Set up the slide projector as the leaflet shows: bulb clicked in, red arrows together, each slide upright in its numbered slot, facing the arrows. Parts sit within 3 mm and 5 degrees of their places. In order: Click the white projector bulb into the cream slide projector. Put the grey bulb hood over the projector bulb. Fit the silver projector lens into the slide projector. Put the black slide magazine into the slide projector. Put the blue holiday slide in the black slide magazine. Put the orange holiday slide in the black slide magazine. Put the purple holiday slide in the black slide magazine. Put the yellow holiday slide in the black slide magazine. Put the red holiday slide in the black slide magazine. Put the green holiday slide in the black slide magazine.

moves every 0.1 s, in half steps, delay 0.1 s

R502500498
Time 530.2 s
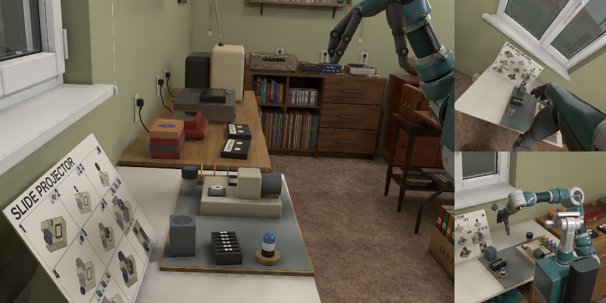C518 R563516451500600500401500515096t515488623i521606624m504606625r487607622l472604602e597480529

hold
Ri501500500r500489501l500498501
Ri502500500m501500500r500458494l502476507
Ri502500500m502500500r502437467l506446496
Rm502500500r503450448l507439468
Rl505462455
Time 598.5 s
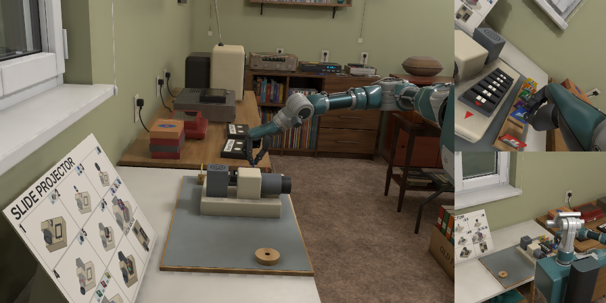C518 R524611590484599502401484499000t515540624i525552626m506554625r490541557l479541552e636559611

R458438413514500499500
R451450403516502499500r500502499l500500499
R451464403516502499500
R456476413516502501500e412504468
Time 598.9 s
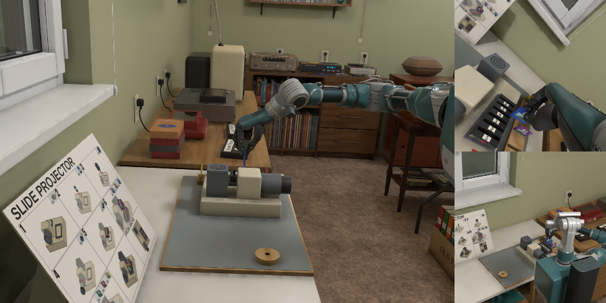C518 R515599574485598511401485499000t515540624i525552626m506554625r490543556l478542551e622561608

R470492436512500501500e438504474
R486510467e471506486
R499520490
R502516500
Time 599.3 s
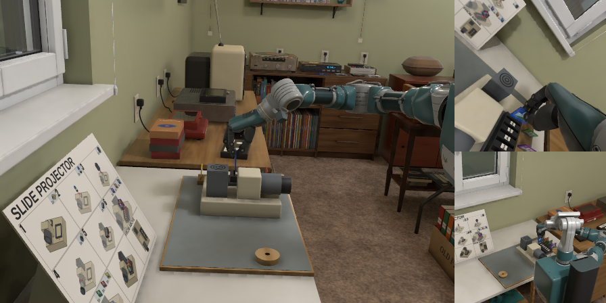C518 R509599563485597517401485498000t515540624i525552626m506554625r490543555l478542551e609562603

R502506498
hold
hold
Rt503519493i496489495m500491495
hold
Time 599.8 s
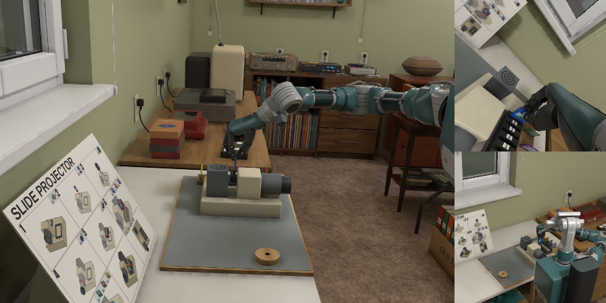C518 R510600564485597517401485498000t515540624i525552626m506554625r490543555l478542551e609563603

hold
R502502500502502500500
R502506502502504504500
R502508502502506504500
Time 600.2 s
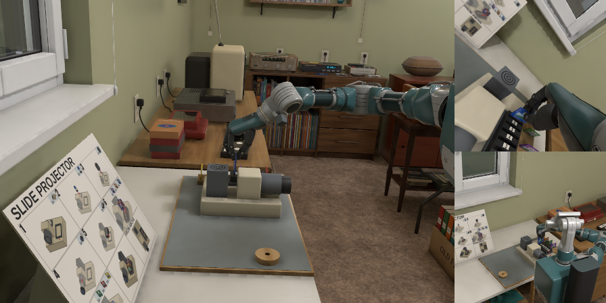C518 R510600564485597518401485498000t515540625i524552625m506553625r490543555l478542551e609563603

R500510502
R498510500
R498510498
R502506496500500502500
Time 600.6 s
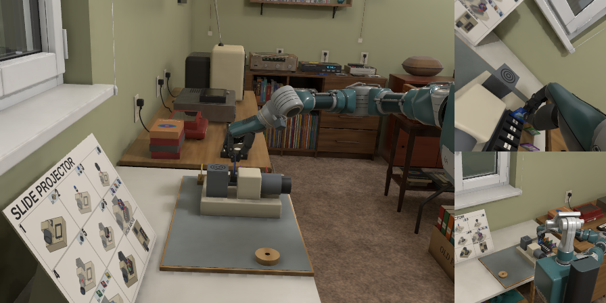C518 R509603564484597519401483501000t515540625i524552625m506553625r490543555l478542551e609564603

R501504492496500502500
R501502492492500501500
R500504498486500499500
R502506506482500499500
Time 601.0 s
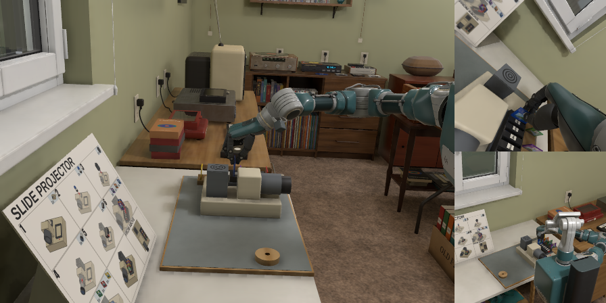C518 R509604564483597516402483501000t515540625i524552625m506553625r490543555l478542551e609564603

R503506510480500499500
R503506510482500501500
R500508506488500501500
R500510502
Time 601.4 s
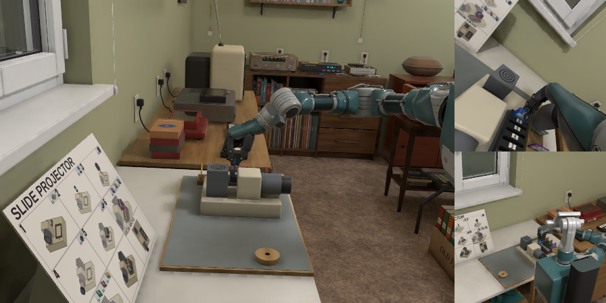C518 R509605565483599504401483503000t515540625i524552625m506553625r490543555l478542551e613565604

R500510500
R502510500
R502508500
hold
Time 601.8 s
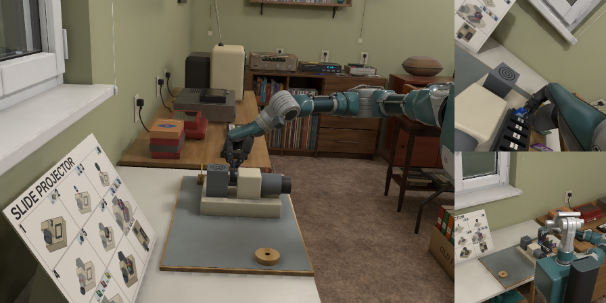C518 R509608566483599502401483503000t515540625i524552625m506553625r490543555l478542551e614565604

R502500498
hold
hold
R502502498t503514495i498493497m499495497
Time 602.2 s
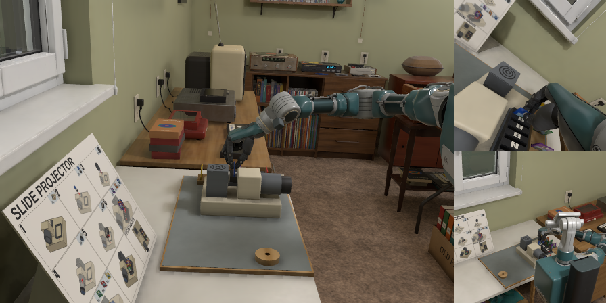C518 R509608566483599502401483504000t515540625i524552625m506553625r490543555l478542551e614566604

Rt501504499i500498499m500498499
R502502498t500499500i500501500m500501500
Rt500498500i500501500
Rt500498500i499502500m500502500
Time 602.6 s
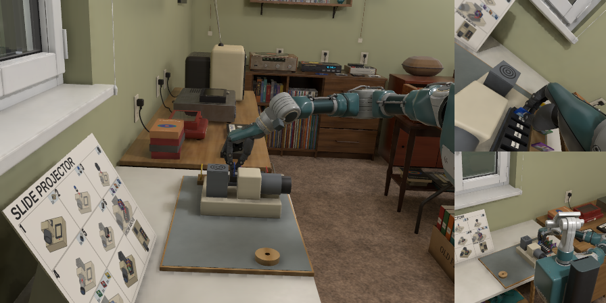C518 R509609566483599502401483504000t515539625i524553626m506554625r490543555l478542551e614566604

R504494498t500498500i500502500m500502500
R506486498t500495500i500506500m500506500r500499502l500499501
R506476500t500493500i500508500m500507500r500498504l500499504
R497468512r500496505l500499503
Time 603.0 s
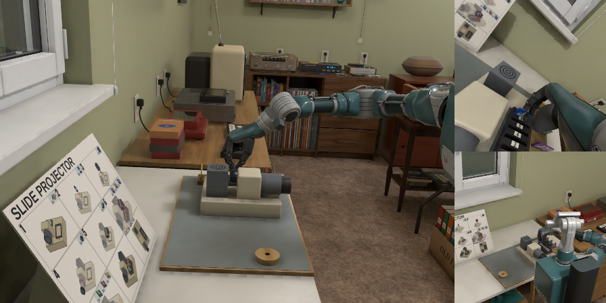C518 R510608566483599502401483504006t515536625i524556626m506557625r490543556l478541551e614566604

R482464529500498500500m500503500r500498506l501499505
R463484551
R450510568500496500500l500500503
R445528580500496500500r500500502l500500502
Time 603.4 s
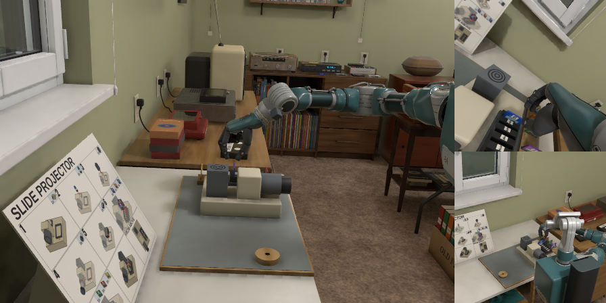C518 R506602571483599502401483503018t515530625i524563626m506563625r490540563l478540556e613564604

R445528580498496500500r500500502e473504488
R454528567498496500500r500500502
R465526548l501500501
R484526525r500500501
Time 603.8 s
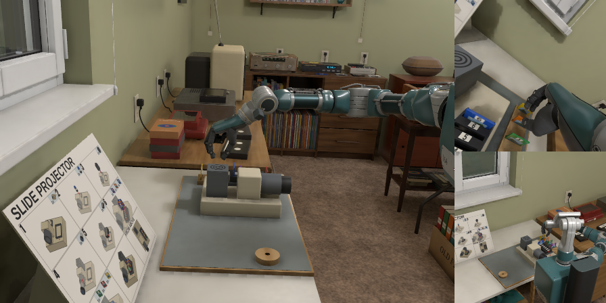C518 R496608587484599500401484500018t515530625i524563626m506563625r490540565l478540558e608565602

R497520508
R502514500l500499501
R502508498
hold
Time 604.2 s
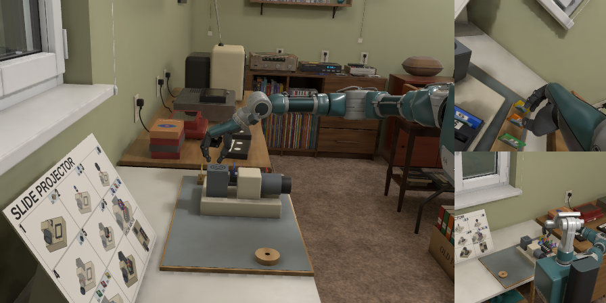C518 R493613591484599500401484499018t515530625i524563626m506563625r490540566l479539559e607567601

hold
hold
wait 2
R504514500502500500500t500507500i500494500m500495500
R506528502
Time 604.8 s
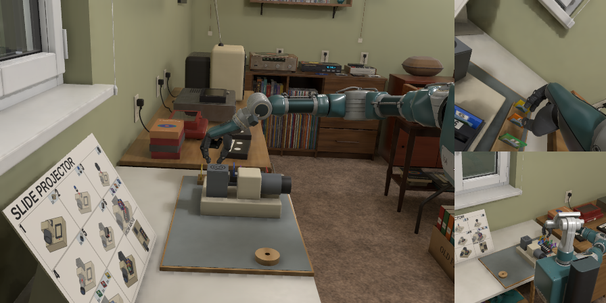C518 R493614591484599500401484500018t515530625i524563626m506563625r490540566l479539560e607567601

R506536500t500507500i500494500m500495500
R504528500t500506499i500494499m500495500
R502516498t500506500i500494500m500495500
Rt500505500i500495500m500495500
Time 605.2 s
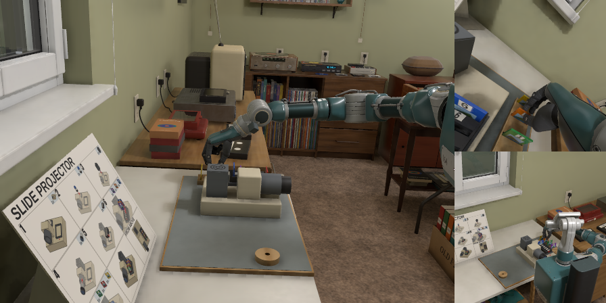C518 R494620591484599501401484499003t515538625i524556626m506557625r490540566l479539560e607569601

Rt500502499i500498499m500499499
Rt501509497i499496498m500497498r500500499l500500499
Rt502516494i498493497m499494497r500500497l501500497
Rt503519492i497491496m499492496
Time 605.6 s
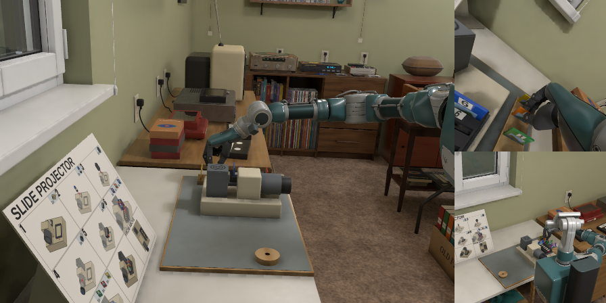C518 R494620591484599501401484499000t515539625i524554626m507555625r490540566l479539560e607569601

Ri497490496r500500497l501501497
Rt502518493i497489496m500491496r500500497l501501497
Rr500500497
R502490498r500500497l500500498
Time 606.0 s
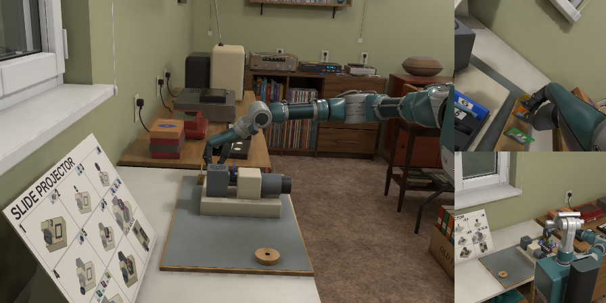C518 R494620591484599501401484499000t515541624i524554626m506554625r490540562l479540556e607569601

R502478498
R504458494i498490496r500501497l500500498
R509438487502500500500
R520422473504500500500
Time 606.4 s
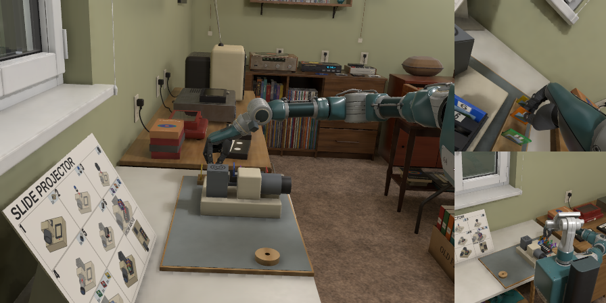C518 R494617591484599501401484499000t515541624i523553626m507554625r490540559l479540553e607568601

R533420456508500499500m498492496r499501499l500501499e515470513
R544428441510500499500e517472513
R551440430512500499500e517476511
R557458422514500499500t503519493i498491496r500501499l500501499e513486507
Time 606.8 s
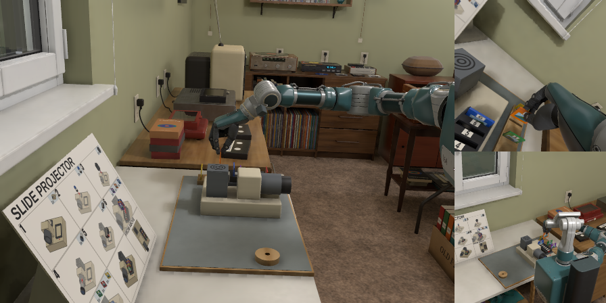C518 R499602584484599505401484499000t514541624i524553626m506554625r490541557l479541552e611562604

R559474418516500499500e506492504
R555494424514502499500e502496502
R544508439510502499500
R529516460506500498500
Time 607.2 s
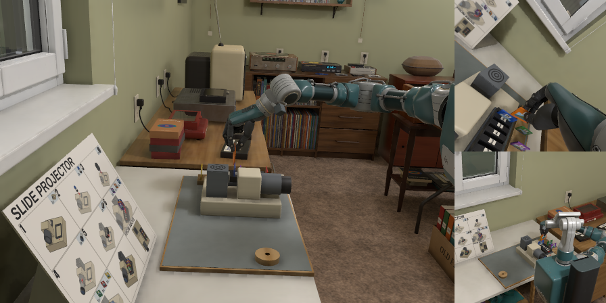C518 R510596569484598515401484498000t514541625i524553626m506554625r490542556l478542551e612560605

R515520481
R506518494i497490496m500494497r500501499
R502514498
hold
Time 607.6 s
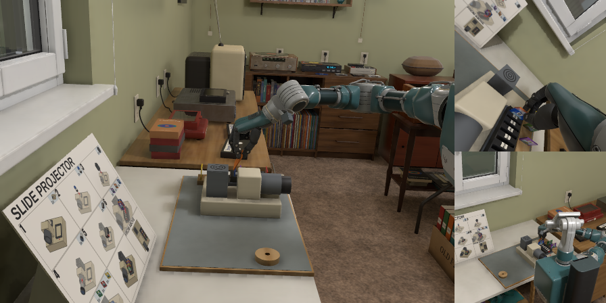C518 R514599564485597518401485498000t515540625i524554626m506553624r490542556l478542551e612561604

hold
hold
hold
hold
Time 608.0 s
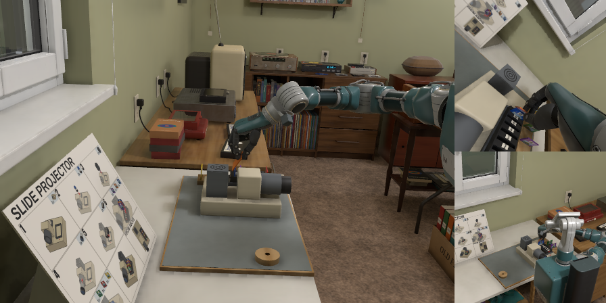C518 R513600564485597518401485498000t515540625i524554626m506553625r490543556l478542551e612561604

hold
R504506500500498494500
R500510502501496486500
R498514502500496478500t501520492m500494498
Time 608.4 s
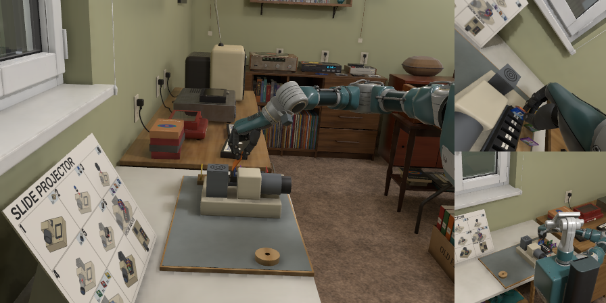C518 R513600564486597517401486497000t515539625i524554626m506554625r490543556l478542551e612561604

R498516502501496480500
R500518502
R504518502
R506518500
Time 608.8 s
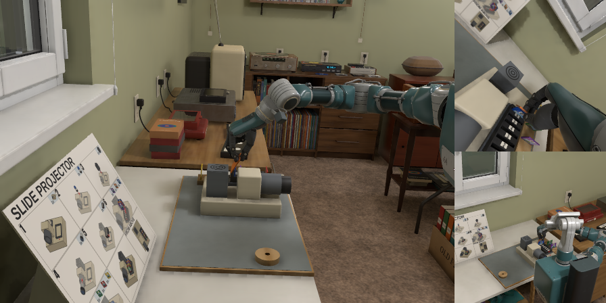C518 R512602564494598517400495495000t515540625i524555626m507555625r490543556l478542551e609561603

R508516497500500496500
R502496498500500500500
hold
hold
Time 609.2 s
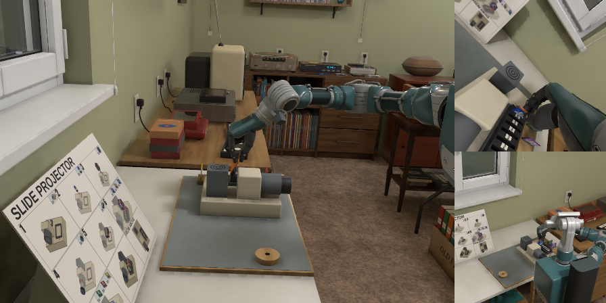C518 R511602564493598517400494495000t516541625i524555626m507554625r490543556l478542551e608562603

hold
hold
hold
R510500499500500496500t500518492i498487495m499492496
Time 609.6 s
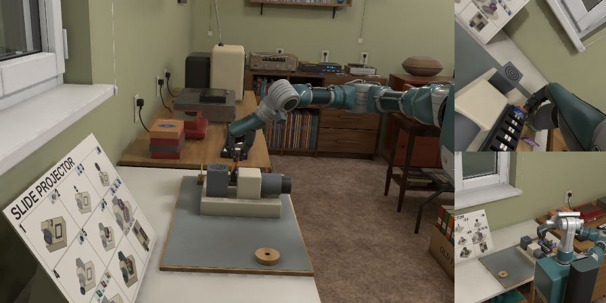C518 R512602564493598517400494495000t516541625i524555626m507554626r490543556l478542551e608561603

R516500497500500494500
R516500497501498492500i497488495
R516504497
hold
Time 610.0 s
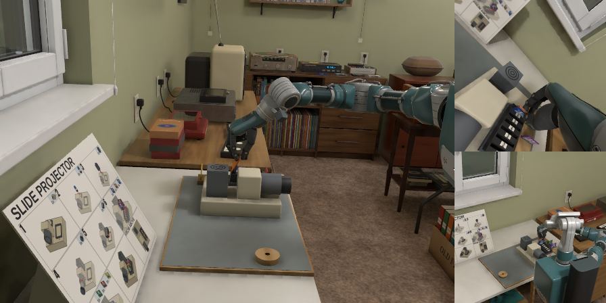C518 R513600564495598517400496495000t516540624i524555626m507555625r490543556l478542551e609561603

R512508497500500496500
R510508497
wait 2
R504508498
R498508498t499518493i498488496
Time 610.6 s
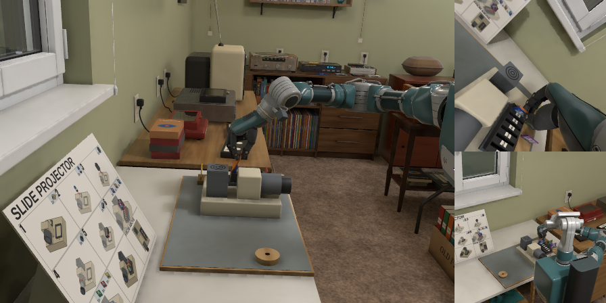C518 R513600564495598517400496495000t516541624i524556626m507555625r490543556l478542551e609561603

R494508498
R490506499
R490504497
R488500497
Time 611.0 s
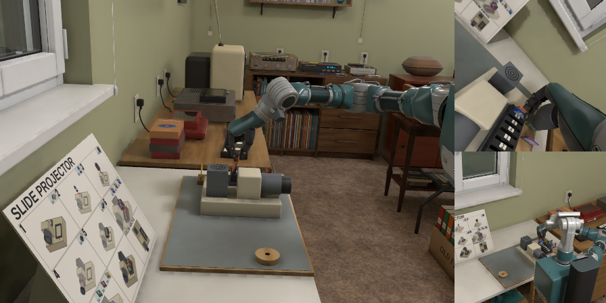C518 R511601564496598517400497495000t515541624i524555626m507554625r490543556l478542551e607561602

R488492499m499494497
R490484499
R496472498
R500464496
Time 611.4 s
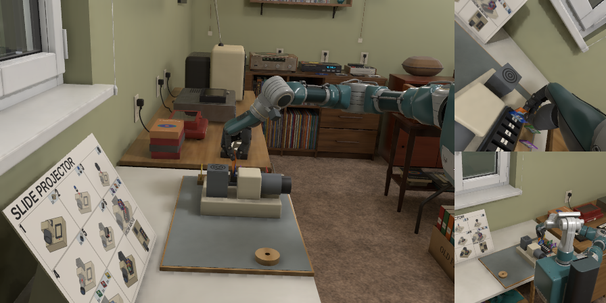C518 R509600565497598517400498495000t514541624i524553626m506554625r490543556l478542551e605561601

R502466498
R500474498
R500484498
R500490498t502518493m499491496
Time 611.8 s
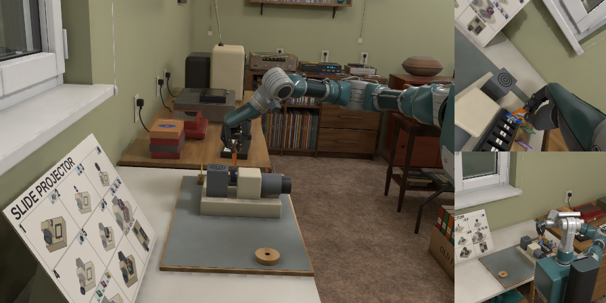C518 R509594564497598517400498495000t513541624i524553625m506555626r490543556l478542551e604559601

R502494498
hold
hold
hold
